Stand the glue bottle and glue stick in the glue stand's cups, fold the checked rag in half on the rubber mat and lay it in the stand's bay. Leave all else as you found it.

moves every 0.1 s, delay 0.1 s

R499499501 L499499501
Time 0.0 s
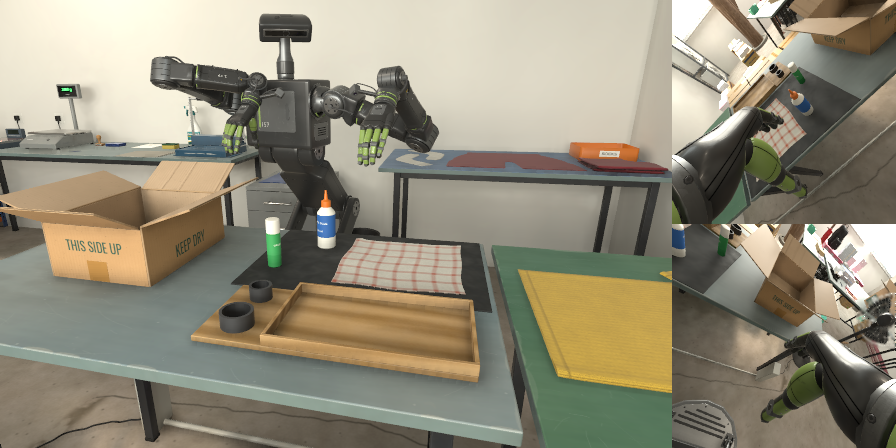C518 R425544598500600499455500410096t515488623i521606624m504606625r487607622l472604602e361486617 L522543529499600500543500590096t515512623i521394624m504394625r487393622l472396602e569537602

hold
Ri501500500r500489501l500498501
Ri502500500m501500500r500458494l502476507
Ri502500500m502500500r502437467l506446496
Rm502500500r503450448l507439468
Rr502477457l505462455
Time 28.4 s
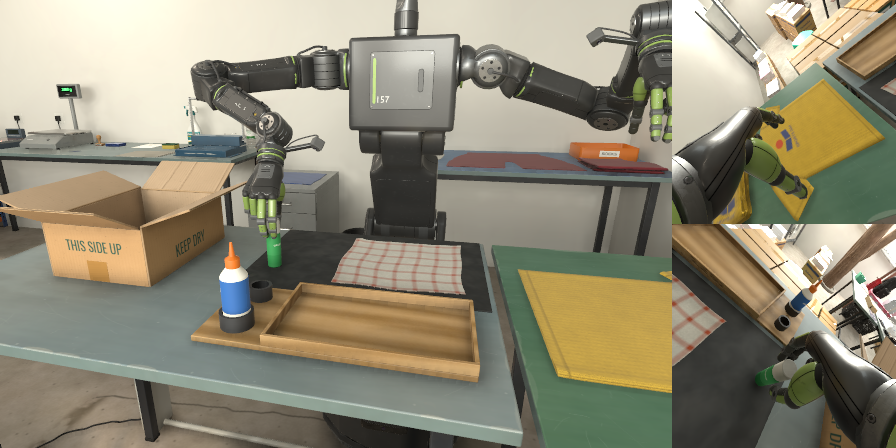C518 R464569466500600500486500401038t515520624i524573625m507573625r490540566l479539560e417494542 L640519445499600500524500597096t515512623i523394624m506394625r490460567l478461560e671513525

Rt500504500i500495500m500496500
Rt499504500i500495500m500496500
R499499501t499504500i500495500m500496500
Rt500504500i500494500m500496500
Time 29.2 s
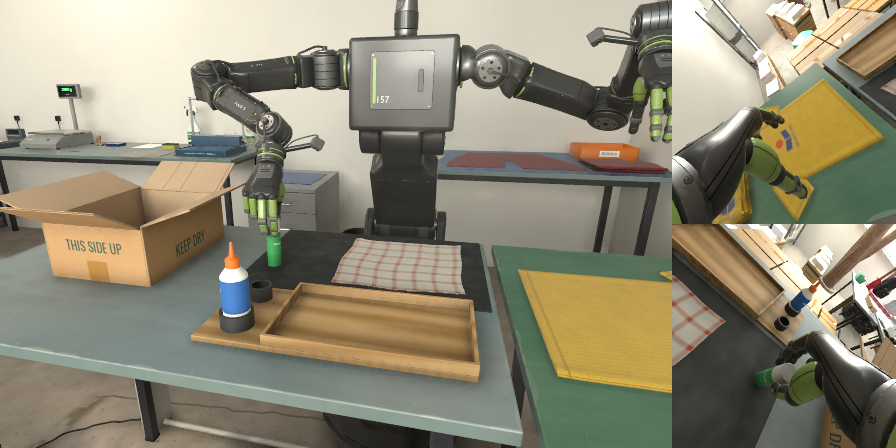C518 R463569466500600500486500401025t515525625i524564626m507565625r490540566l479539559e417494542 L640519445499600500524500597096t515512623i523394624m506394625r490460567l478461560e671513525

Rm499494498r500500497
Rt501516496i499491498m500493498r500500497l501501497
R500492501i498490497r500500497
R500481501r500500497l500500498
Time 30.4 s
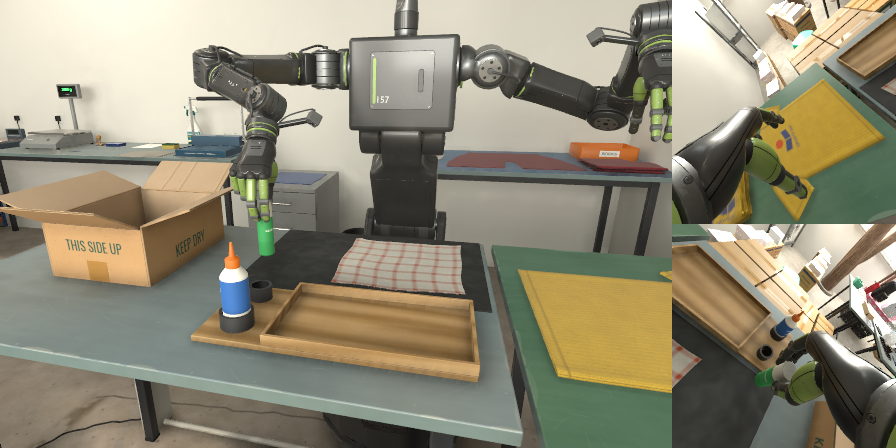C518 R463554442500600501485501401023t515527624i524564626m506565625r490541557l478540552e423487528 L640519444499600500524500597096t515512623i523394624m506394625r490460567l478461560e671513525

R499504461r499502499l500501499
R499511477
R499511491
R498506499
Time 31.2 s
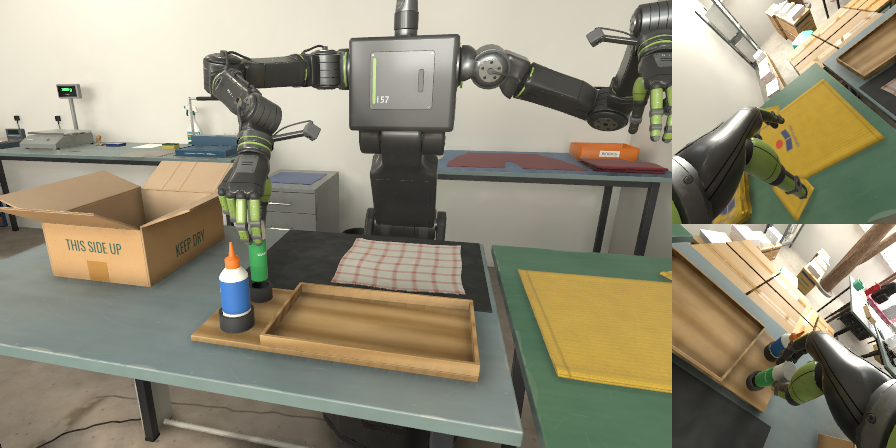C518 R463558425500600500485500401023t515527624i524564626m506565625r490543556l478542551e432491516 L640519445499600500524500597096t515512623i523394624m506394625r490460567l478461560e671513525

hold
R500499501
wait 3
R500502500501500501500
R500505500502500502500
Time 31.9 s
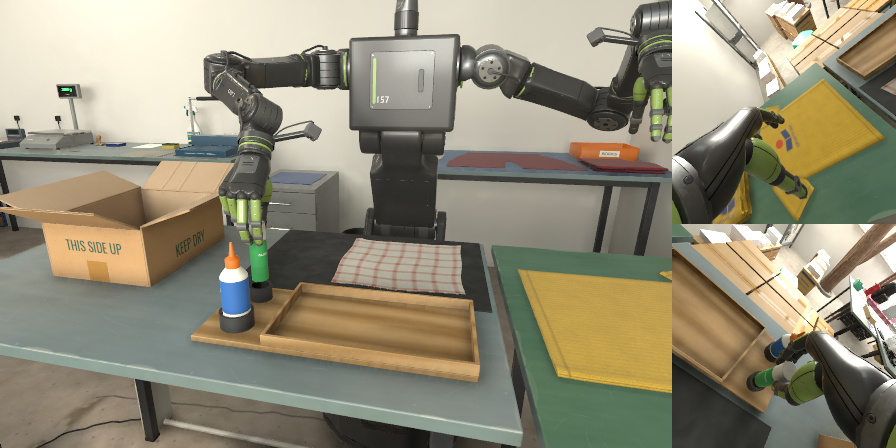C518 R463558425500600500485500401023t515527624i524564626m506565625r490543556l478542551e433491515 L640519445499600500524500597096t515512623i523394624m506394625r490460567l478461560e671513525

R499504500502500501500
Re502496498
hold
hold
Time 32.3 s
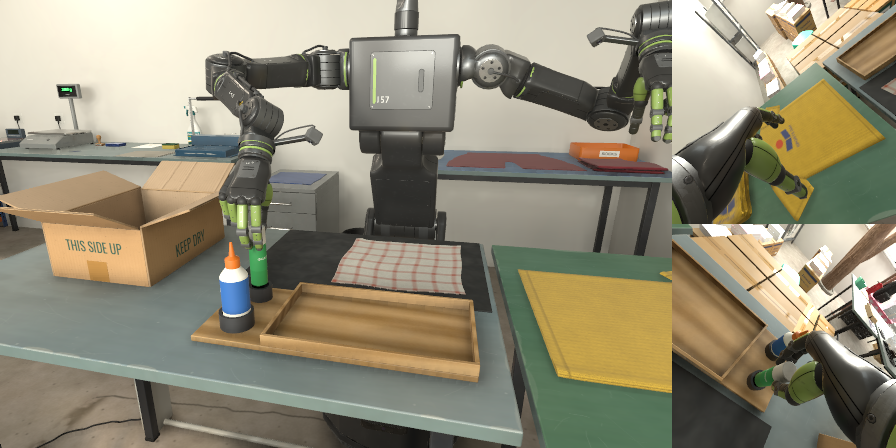C518 R463560424499600502485502401023t515527624i524564626m506565625r490543556l478542551e434490514 L640519445499600500524500597096t515512623i523394624m506394625r490460567l478461560e671513525

hold
R500500501
R500501501
R500503501
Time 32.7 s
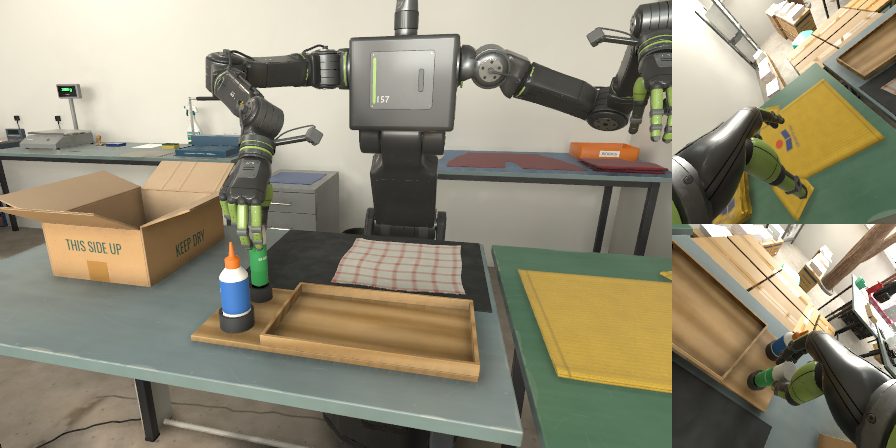C518 R463560424499600502485502401023t515527624i524564626m506565625r490543556l478542551e434491514 L640519445499600500524500597096t515512623i523394624m506394625r490460567l478461560e671513525

R499504501
R499505502
R499505502
R500504501
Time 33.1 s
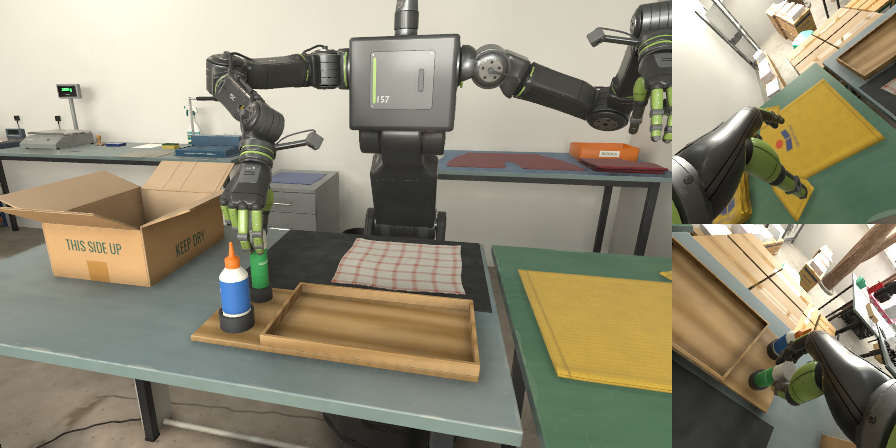C518 R463563424499600502485502401023t515527624i524564626m506565625r490543556l478542551e434492514 L640519445499600500524500597096t515512623i523394624m506394625r490460567l478461560e671513525

R500504501
R500504501
R499504501
R499504501
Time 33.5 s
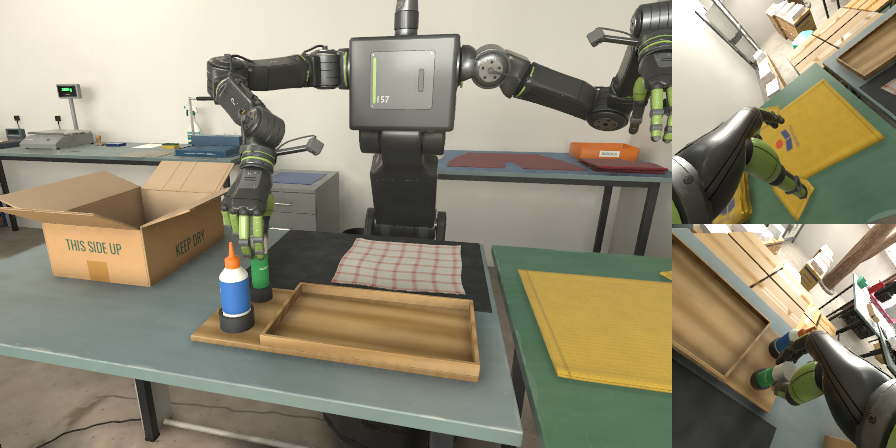C518 R463565424499600502485502401023t515527624i524564626m506565625r490543556l478542551e435493513 L640519445499600500524500597096t515512623i523394624m506394625r490460567l478461560e671513525

R499505501
R500505502
R500504502
hold
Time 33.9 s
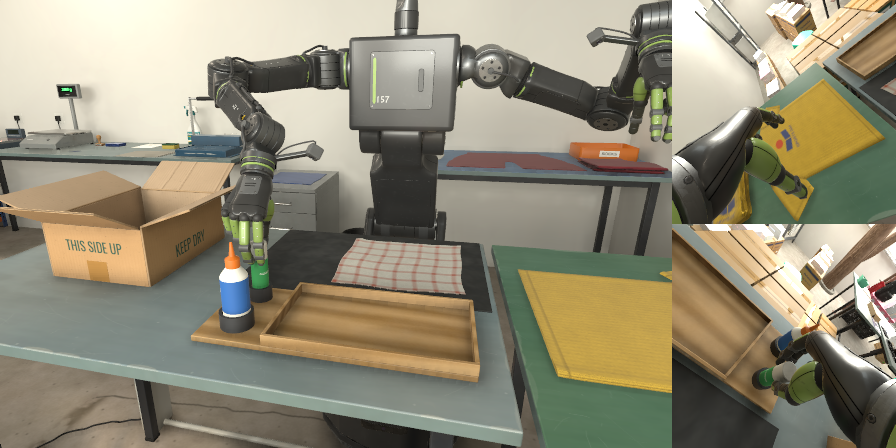C518 R463567424499600502485502401023t514527624i524564626m506565625r490543556l478542551e435494513 L640519445499600500524500597096t515512623i523394624m506394625r490460567l478461560e671513525

R499501501
hold
hold
R499499501
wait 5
Rt501508499i499495499m500496499 Lt500489501i500515501m500512500
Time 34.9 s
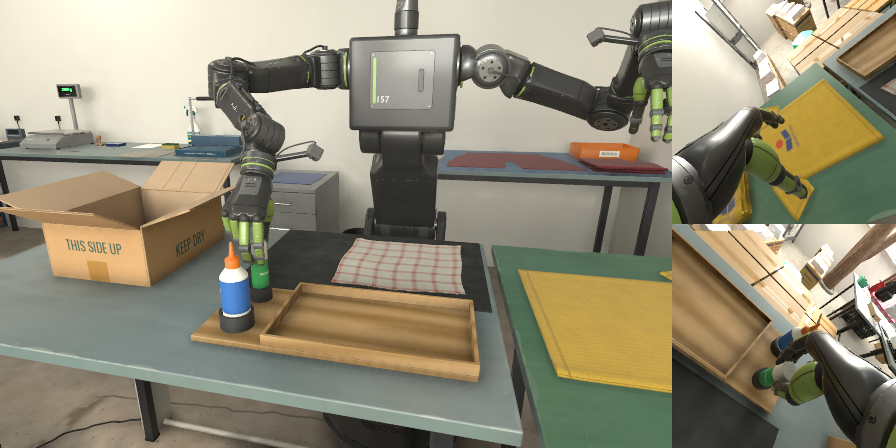C518 R463567424499600502485502401023t514527624i524564626m506565625r490543556l478542551e435495513 L640519445499600500524500597096t515512623i523394624m506394625r490460567l478461560e671513525

Rt500499500i500499500m500499500
Rt500498500i500502500m500502500 Lt500486501i501513500m500512500
R500500501t500496500i500504500m500504500 Lt500489500i501504500m500510500
Rt500491500i500513500m500511500r500499502l500499501 Lt500495500i500504500m500505500
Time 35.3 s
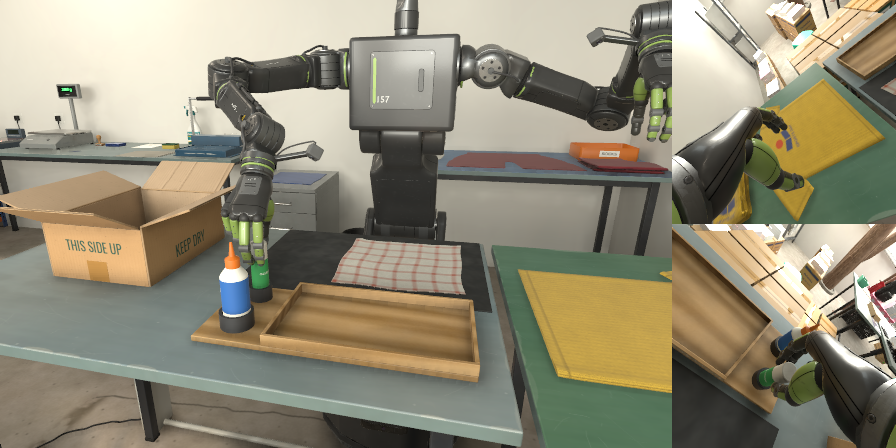C518 R463567424499600502485502401027t514524625i524566626m506566625r490543556l478542551e435495513 L640519445499600500524500597075t515499624i524410625m506407625r490460567l478461560e671513525

Rt501482500i500522500m500520500r501496504l501497503 Lt500496500m500505500
Rt501485500i500517500r500499505l500499504 Lt500492500i500505500r500500499l501500499
Rt501491500m500510500r500499503l501499503 Lt500499500i500501500m501500500
Rm500502500r500501505l501499506 Lt500491500i500504500m500505500r500500498l500500499
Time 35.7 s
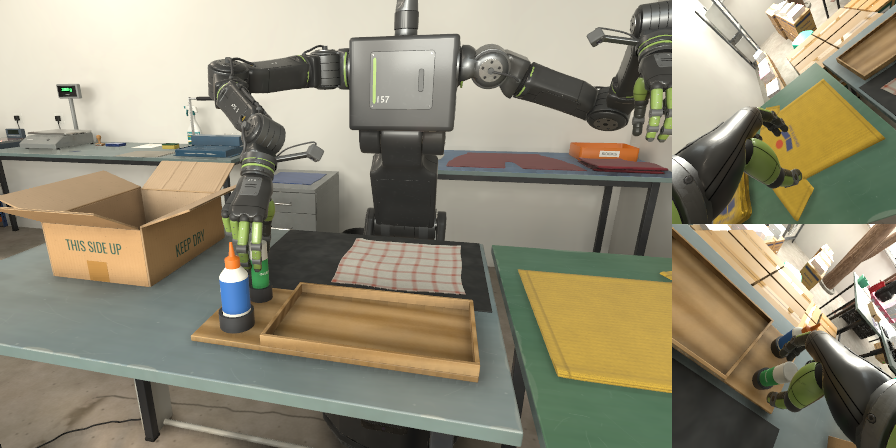C518 R463568424499600502485502401064t515508625i524586626m506586625r490541560l478540554e435495513 L640519445499600500524500597061t515490624i524415625m506413625r490460566l479461559e671513525

Lt500503500i500499500m500501500r501500500
R499493501 L495503502r500500501
R499483501r500500502 L488511503t500505500m500498500r500500501l500500501
R501474503 L480521505500501500500i500499500
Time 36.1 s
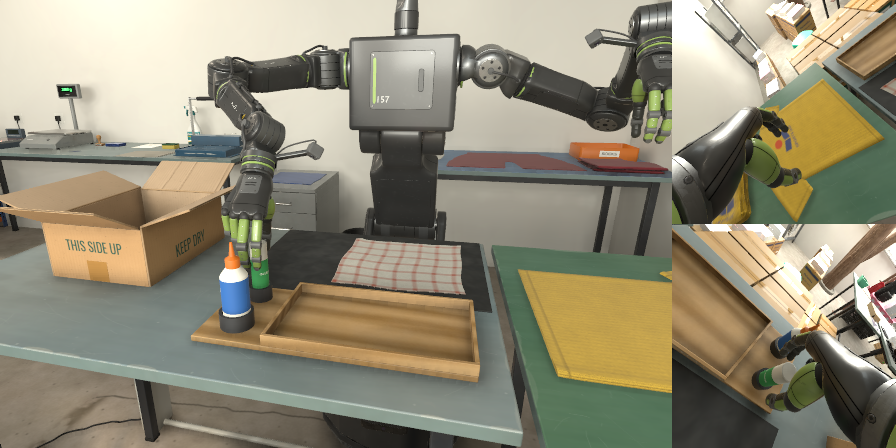C518 R463566424499600502485502401065t515507625i524587626m506586625r490541564l479539559e435494513 L639521445499600500524500597062t515492625i524415625m506415625r490460566l478461559e671513525

R503469506r500499501 L472530506
R508473511r500499501 L465533507500501500500
R515483518 L461532507500502500500l501500500
R521492524e494493507 L459530507
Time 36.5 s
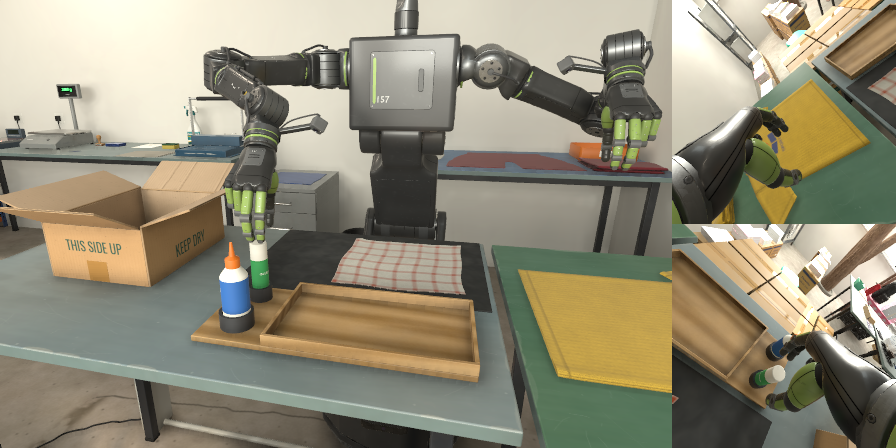C518 R466555427499600502485502401065t515507625i524587626m506586625r490540566l479539559e433489515 L626534447500600501526500597064t515493625i524414625m506414625r490460566l478461560e670518528

R523497527e494494505 L458529508499501500500
R524499528499500499500 L458528508499502501500
R525501529 L458527508
R526502529 L457525507e488513481
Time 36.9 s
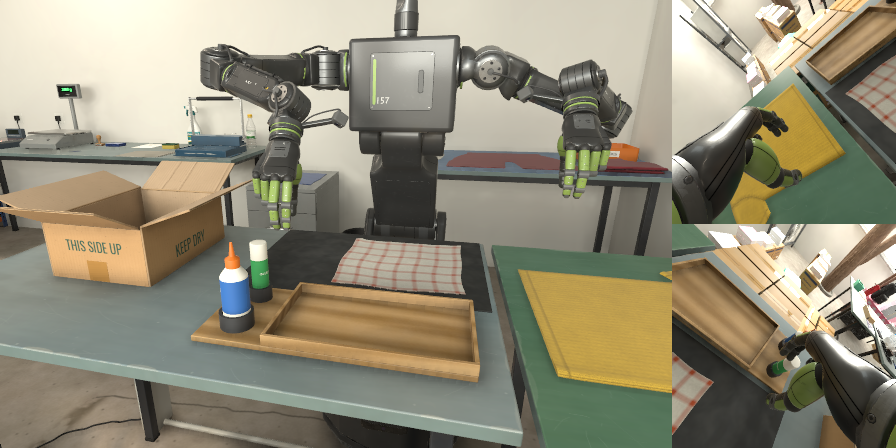C518 R476554439499600501485501401065t515507625i524587626m506586625r490540566l479539559e430487518 L609547450500600500528500596064t515493625i524414625m506414625r490460566l479461560e669518525

R526505530 L456524507500501500500e478528480
R527507531 L453521508500502500500e471537480
R527509531 L452519508499502500500
R528511532500499499500 L451516509499502500500
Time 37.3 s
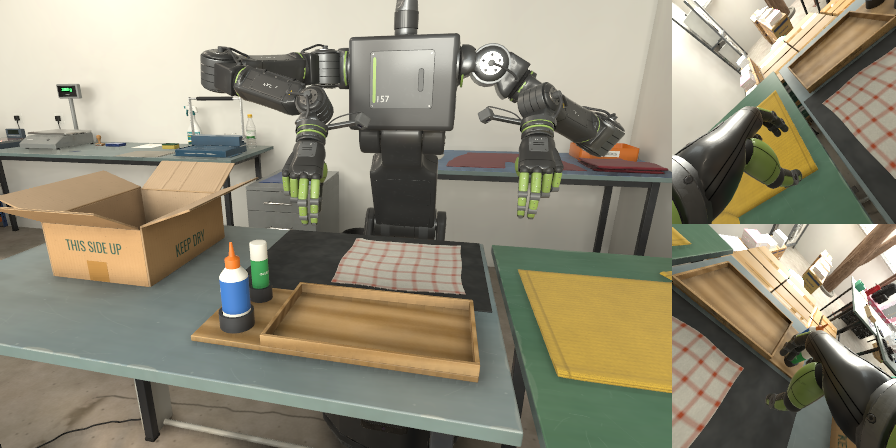C518 R488556451499600501485501401065t515507625i524587626m506586626r490540566l479539559e430489518 L589557452500600500530500595064t515493625i524414625m506414625r490460566l479461560e661528516

R528513532 L451513509500502500500
R528516532499500500500 L451513509500502500500
R527519532499500500500e513517489 L454516509500502500500
R524525530e513519490 L463522511
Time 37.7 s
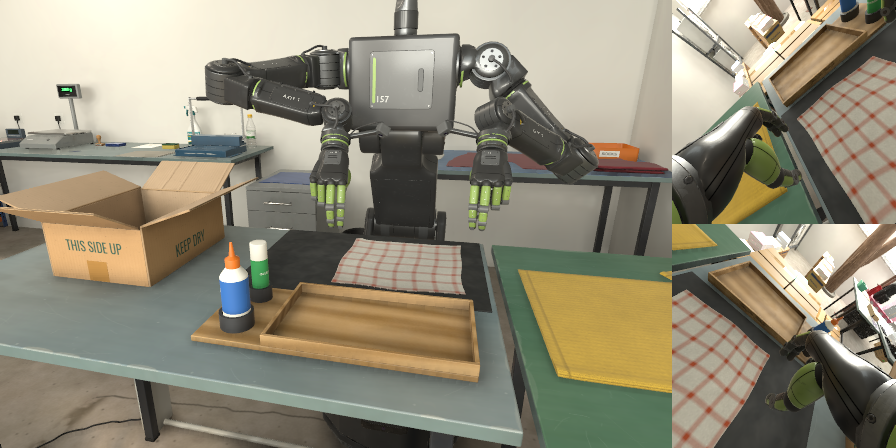C518 R500563464500600499485499401065t515507625i524587626m506586626r490540566l479539559e433495515 L568564456500600500533500594064t515493625i524414625m506414625r490460566l479461560e643543509

R517533526e512525494 L477531514
R510534520e507525499 L491533514
R505526513e505519501 L499526511
R503516507e503511501 L501515507
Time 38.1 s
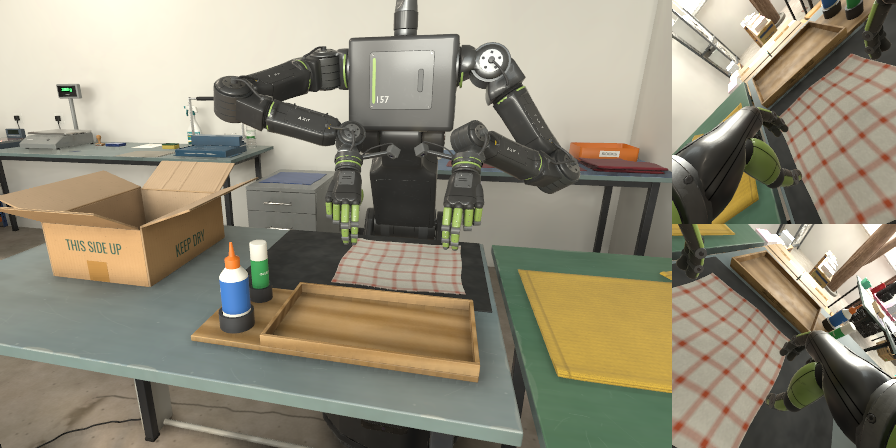C518 R506576474500600500485500401065t515507625i524587626m506586626r490540566l479539559e438505513 L559577461501600500534499594064t515493625i524414625m506414625r490460566l479461560e635550512

R500507503 L501506503
hold
hold
hold
hold
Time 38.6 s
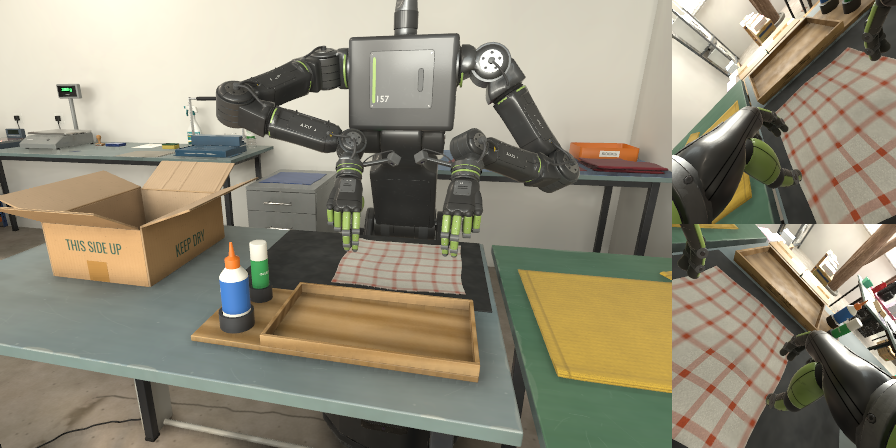C518 R507580475500600500485500401065t515507625i524587626m506586626r490540566l479539559e439508513 L560580462500600500534500594064t515493625i524414625m506414625r490460566l479461560e636550515

hold
L500498502
hold
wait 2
R500502498 L499503497
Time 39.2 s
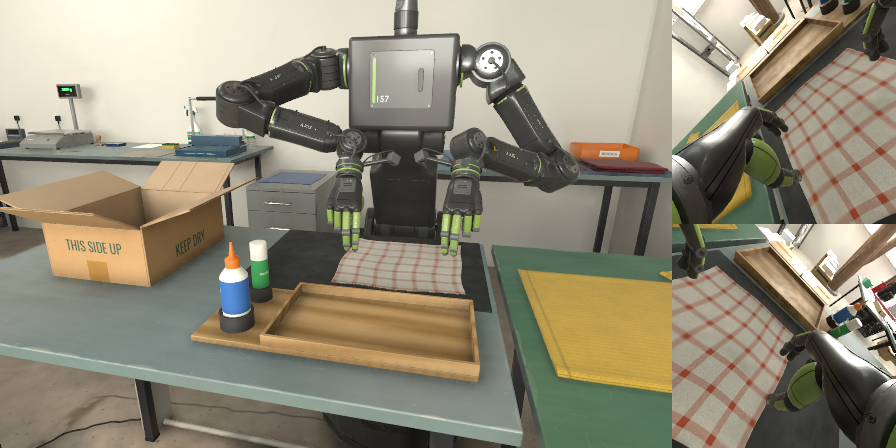C518 R507580475500600500485500401065t515507625i524587626m506586626r490540566l479539559e439507513 L560580462500600500534500594064t515493625i524414625m506414625r490460566l479461560e637550515

R499508492500499499500 L497510491500500501500
R499513490 L496515490
R498515493500499500500 L497517493
R499513497 L499514497
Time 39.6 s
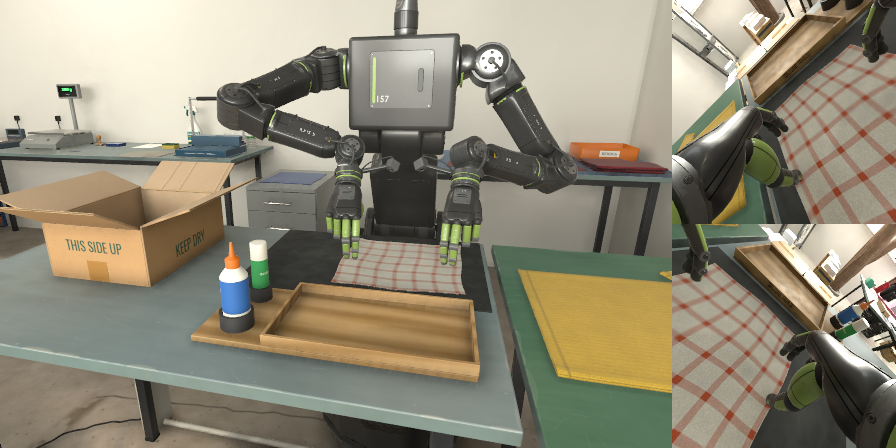C518 R506584471500600500486500401065t515507625i524587626m506586626r490540566l479539559e439509513 L558585459500600500534500594064t515493625i524414625m506414625r490460566l479461560e635551514

R500508500 L500508500
R501503501 L500503501
R501502501 L500502501
R500502501 L500502500
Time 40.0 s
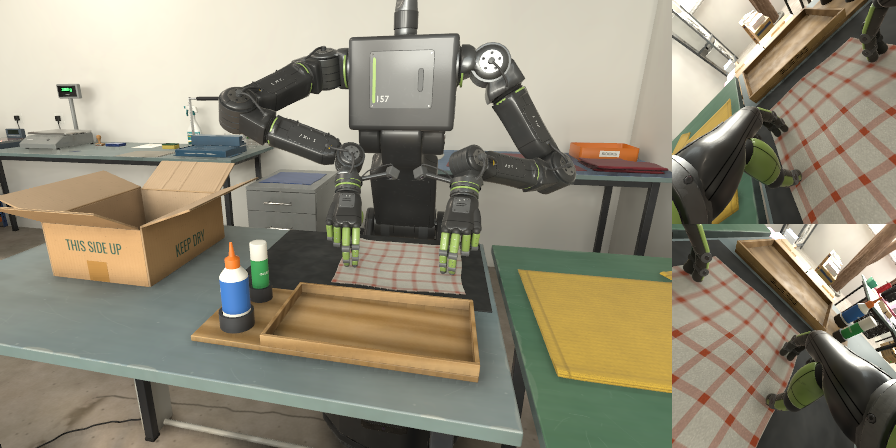C518 R506587471500600500487500401065t515507625i524587626m506586625r490540566l479539559e440511513 L558588458500600500534500594064t515493625i524414625m506414625r490460566l479461560e635552516

R500503501 L500502500
Rt500504500m500498500 L500502501
Rt500510500i500497500m500495500r500500497l500501498 L500503501
Rt501516499i499494500m500492499l501500497
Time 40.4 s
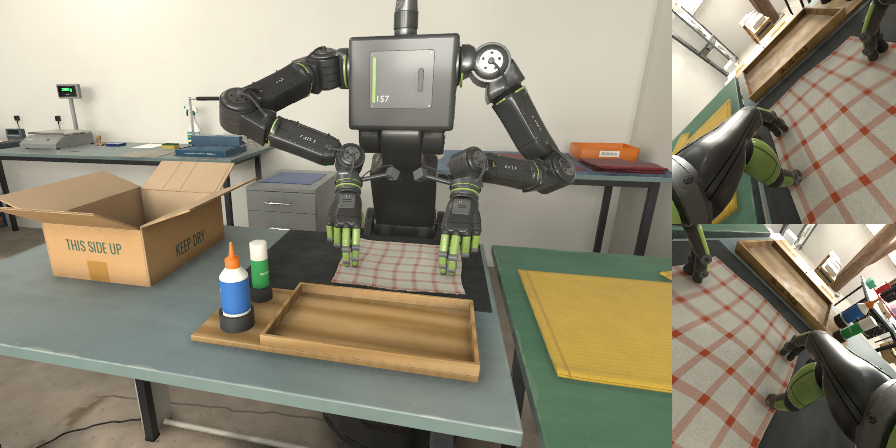C518 R506587471500600499487499401064t515507625i524586626m506586625r490540566l479539559e440512513 L558589458499600500534500594064t515493625i524414625m506414625r490460566l479461560e635552516

Rr500500497l501500497 L500503501
Rt501511499r500500497l501500497 Lt500499500
Rt500506499i500494499m500497500r500500497
Rt500502500r500500497l500500498
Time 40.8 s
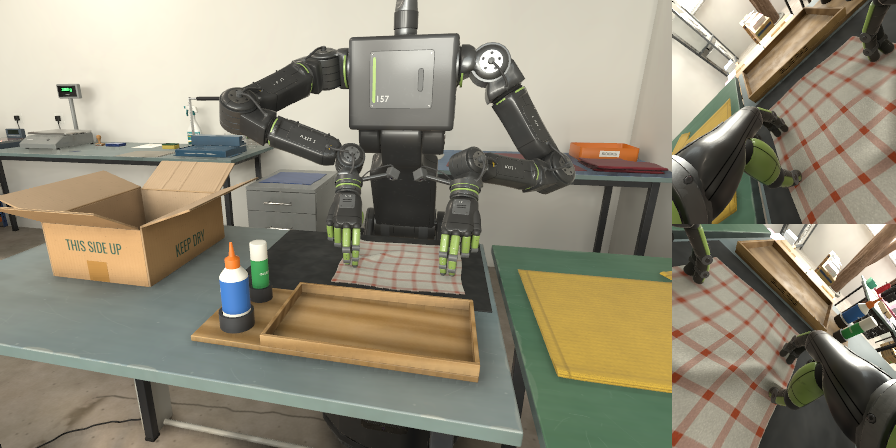C518 R507587471500600499487499401049t516517624i523585626m506578624r490540562l479539555e440512513 L558589458499600500534500594064t515493624i524414625m506414625r490460566l479461560e635552516

R499502502t500501500r500501498l500501498
Rm500499501l500501499 Lm501498501
Rt500505500i500495500m500497500r499501500l500501501 Lt500495500i500505500m500505500
Rt500511499i500492500m500493499l500500501
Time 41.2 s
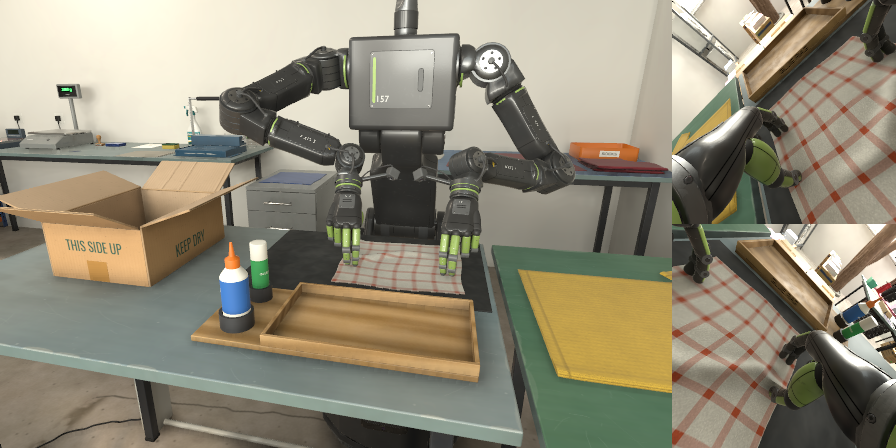C518 R506587471500600500487500401046t516518624i523580625m506576625r491541559l479540553e440512513 L558589458499600500534500594064t515493624i524414625m506414625r490460566l479461560e635552516

Rt501516497i500491499m500491498r499501499l500501499 Li500505500
R499503501t501517497i500492499m500492499r500501498 L500502501i500505500m500505500
Rt501513497i499491499m500493499r500501497l500501498 Lt500499500i500505500
Rt500507498i499491499m500494499l500501498 Li500505500m501500500
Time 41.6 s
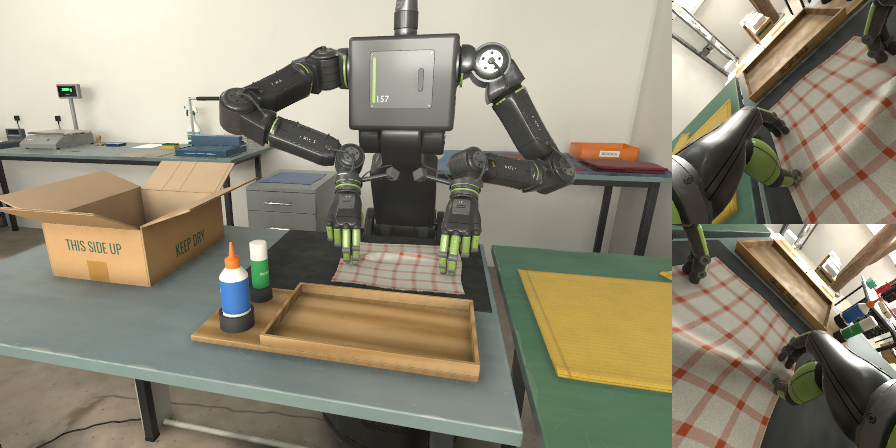C518 R506588470500600499487499401021t517534621i524572624m506566623r490542558l478541553e440512513 L558589458499600500534500594059t515493624i524421626m506416625r490460566l479461560e635552516

Rt500505499i499491499m500495499r500501498 Li500505500m500499500
Rt500504500i499491499m500496500 L500503503i500506500
Rt500504500i499491499m500497500r500501499
Rt500504500i499491499m500497500
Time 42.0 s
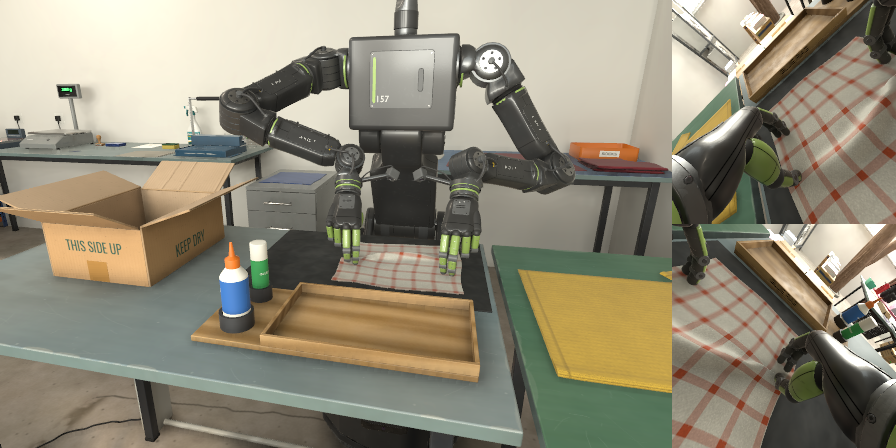C518 R506588470500600499487499401011t517539621i523569625m506561623r490543556l478542551e440512513 L558589458499600499534501594059t515493624i524423626m506416625r490460566l479461560e635552516

R500503504t500504499i499491498m500496499 Lt501493500i499504499m500503500r500500499l500500499
Rt500504499i499491498m500496499 Lt501486500i499507499m500506500r500500497l500500497
Rt500504499i499491499m500496500 L501502503t501480499i499510498m500509499
Ri500493499 Lm500509499r500500497l501500497
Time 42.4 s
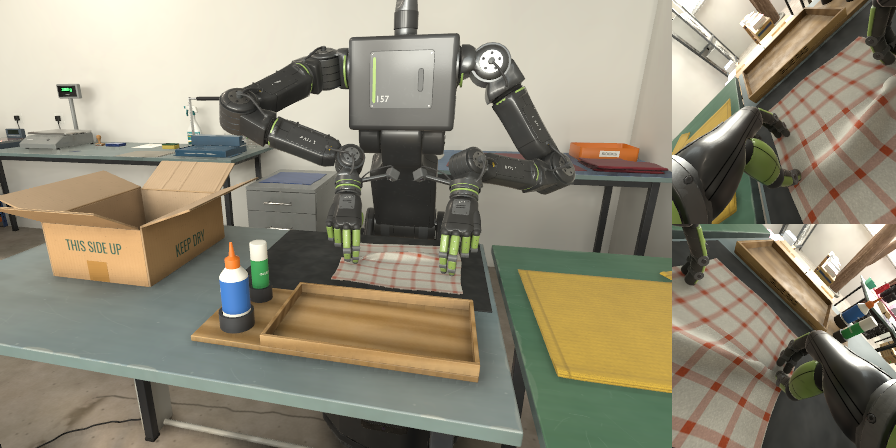C518 R506588470500600499487499401003t517543620i523563624m506558622r490543556l478542551e440512513 L558589458499600500534500594053t514491624i523427625m506418625r490460564l479461558e635552516

Rt500503500i500493499m500497500 Lt502482498i500507499m500509499r500500497l501499498
Rt500503499i500492498m500497499 Lt502482497i500506499m500507499r500500497l501499498
R500503503m500497499 Lt502483497i500507499m500507499r500500497l500500498
Rt500503499i499493498m500497499 Lt501485497i500507499m500507499r500500497l500500498
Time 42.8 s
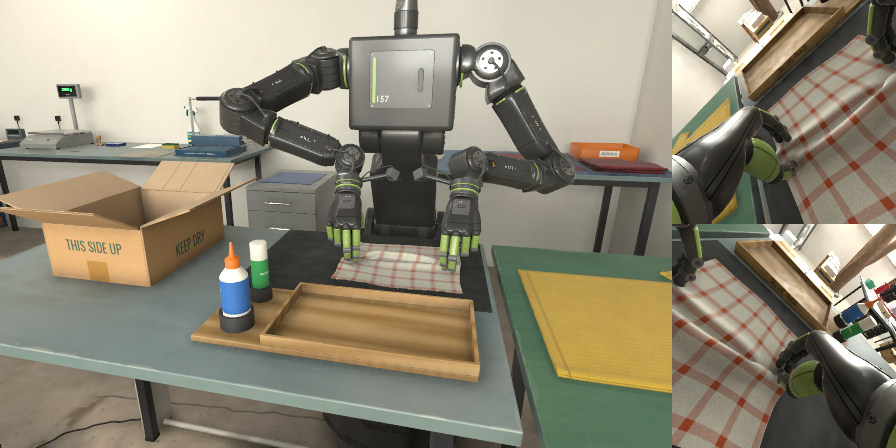C518 R506588470500600499486499401000t517546620i523560624m506554622r490543556l478542551e440512514 L558589459500600501534499594029t515476623i523436624m506429624r490460561l479460555e635552516

Rm500497500 Lt501490498i500506500m500506499l500500498
Ri499494499 L500501501t500493499i499505500m500506500r500499498l500499498
Rt498492505i500505502m500500503r500497510l501497508 Lt500495499i499505499m500506499r500499498l500499498
Rm500499503 Lt500495499i499506499m500505500
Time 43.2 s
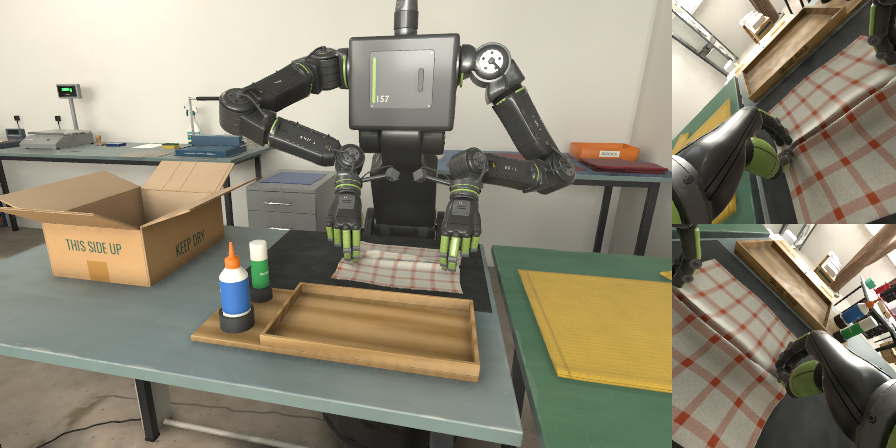C518 R506588470500600499486499401000t517547620i523559624m506553623r490543556l478542551e440512513 L558589458499600500534500594010t516464621i523442624m506436623r490460558l479459552e635552516

Rt498495504m500498502 Lt500495499i500507499m500505499r499499499l500499499
Rt499502501m500501500 L500502502t500495499i500507499
Rt500504500m500501500l500500501 Lt500495499i499507499m500504500r500499499
Rt500505500 Lt500494499i499507499r500498499
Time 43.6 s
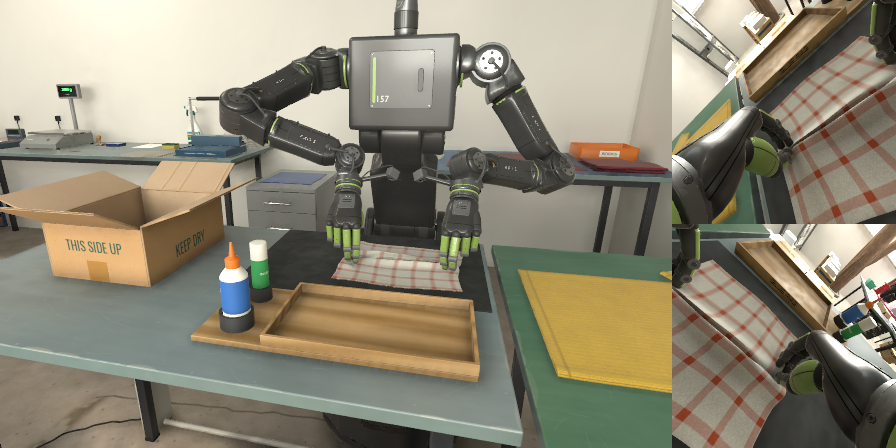C518 R506587470500600499487499401001t515542625i523562625m506554625r490540566l479539559e440512513 L558589458499600499534501594003t516461621i523445624m506441622r490459557l478458551e635552516

Ri501501500 L500503503i499508498m500504500
Rt500504500i501499500m500499500 Lt501492498i499509498m499504499
Rt500507497i500495499m500496498r500500499l500500499 Lm499505498
Rt501515494i499490497m500491496r500500497l501500497 Lt501491497i498509497
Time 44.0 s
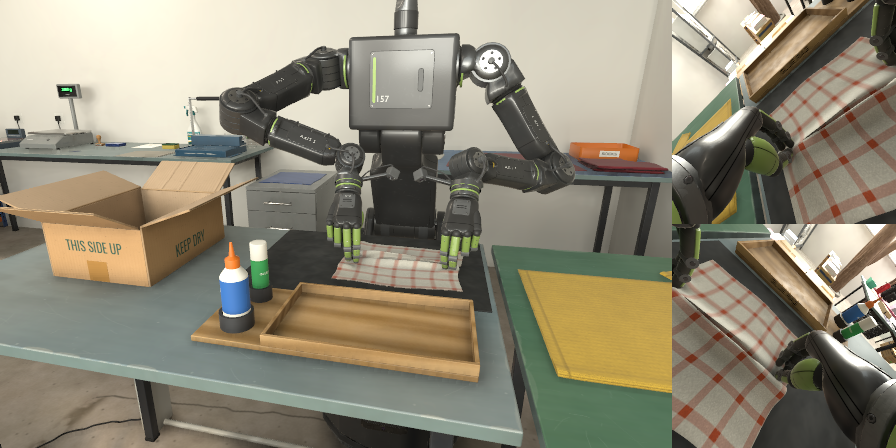C518 R507587471500600499487499401000t515544625i524563626m506554625r490540566l479539560e440512513 L558589458499600499533501594000t516460622i523447625m506443623r490457556l478458551e635552516

R499504501t502519492i498489497m499490496 Li498509497m500505499
Rr500500497l501501497
Rr500500497l501500497 Lt501491497i498510497
R499502500l500500498 L500503503t501490497m500505498
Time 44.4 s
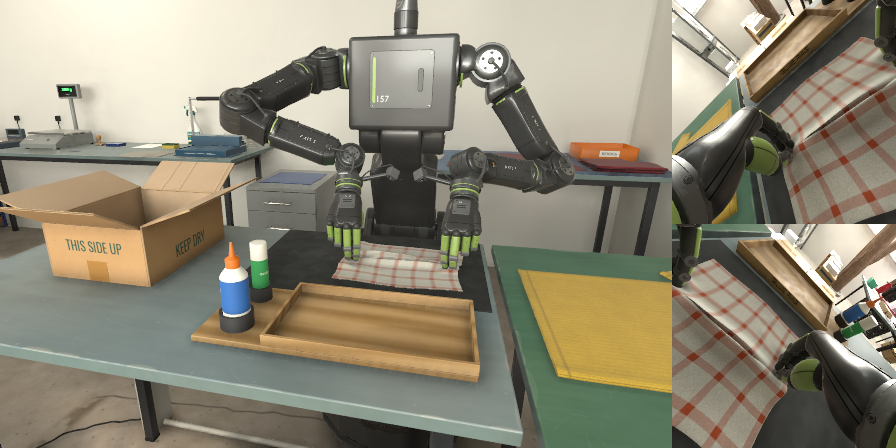C518 R507588471501600500487500401000t515546624i522555624m505551625r490540562l479540556e440512513 L558589458499600499534501594000t516460622i523448626m506445623r490457556l478458551e635552516

R499501500r500500497l500500498 Li498510496
Rr500501497l500500498 L500502503t501491497m500505498
R499500500l500501498 L500501503i498510496m500506498
R499498500r500501498l500501498 L501499502
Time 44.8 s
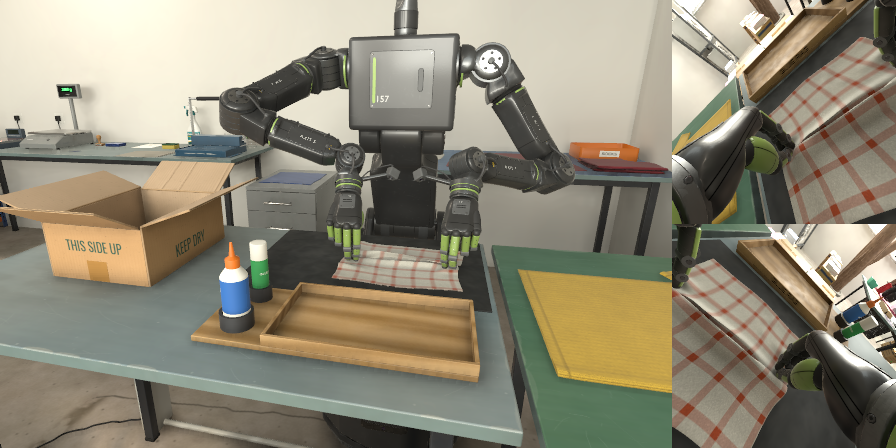C518 R507588471500600500487500401000t515547624i522555624m505551625r490540559l479540553e440512513 L558589458499600500534501594000t516458622i524450625m506445623r490457556l478458551e635552516

R499497500r500501498 L501498502t501491497
R499491499l500501499 L500492501t501490497
R500483497500501500500r500501499l500501499 L499484499
R500479496r499501499l500501499 L498480496500500499500m499504499
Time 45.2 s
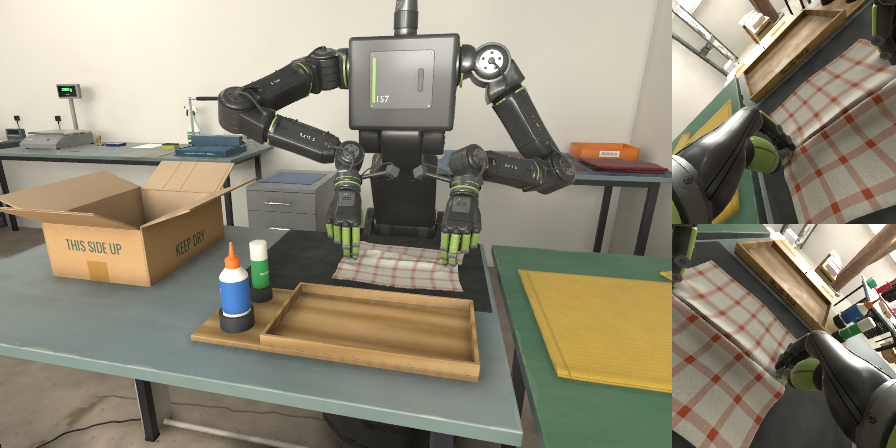C518 R506585470500600500487500401000t516548624i523556624m505551625r490541557l478541552e440511513 L558587458500600500534500594000t515455621i523453624m506449623r490457556l478458551e635552515

R499481497501501501500r499501499 L498481496t502492497i498507498
R499488498r499501499 L499487498
R500495499500500500500t501513493 L500494500t502491497i497508497m500504498
Rr500501500
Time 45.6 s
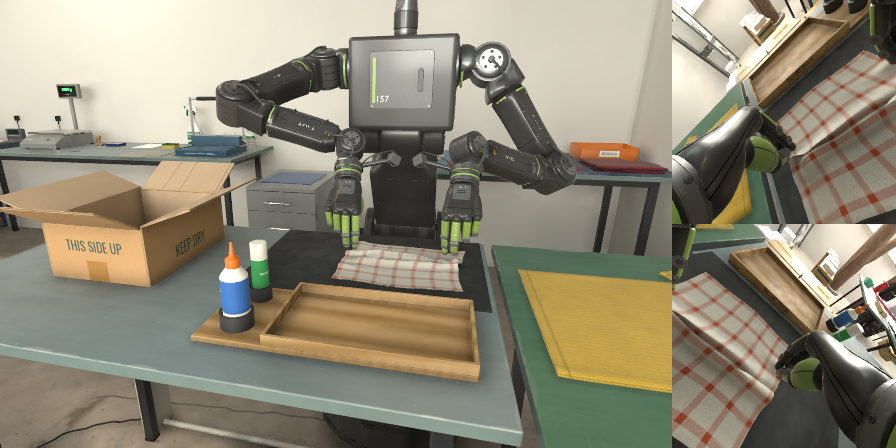C518 R506579469500600501485501401000t516548624i523556624m505551625r490542556l478542551e439507512 L558581457500600501534499594000t515456622i524453625m505449623r490457556l478458551e633551512

Lt502490496i497505497m500505498
R500499502t501509496i500497499m500495497r500501499l500501499 L500499501
R501499506t500500499i501503501m500503500r500500501l500500501 L499499503t502498499i500498500m500498500r500501502l501501501
R503499511499499500500t499480502i501516502m501519502r500497503l500499503 L499500505500499500500t501515502i502482503m501484502r500503504l501501504
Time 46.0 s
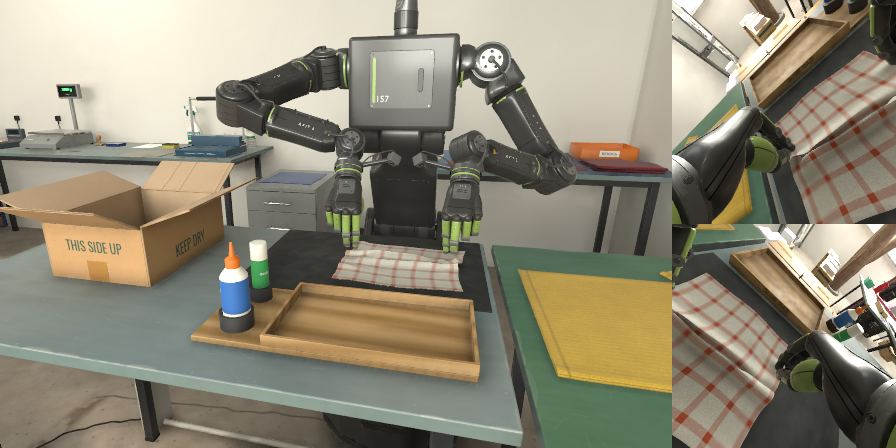C518 R506579469500600501486501401000t516547623i523556624m505550624r490543556l478542550e439507513 L558580457500600500534499594000t514456622i523453624m505449624r490457556l478458551e633551512

R504500513t499469502i502523502m501531502r500498508l501498505 L498500506t501527502i503472502m501475502r500501506l501502507
R503500511500499500500t499467501i500522500m500524501r500498509l501498507 L498499505499499500500t501527502i502473502r500501508l500501504
R501500507i500512499m500515499 L499499503i500481498m500486500
R500499503t500491499r500500502l501499504 L500500502t501506500i498491498m500494500r500501503l500500502
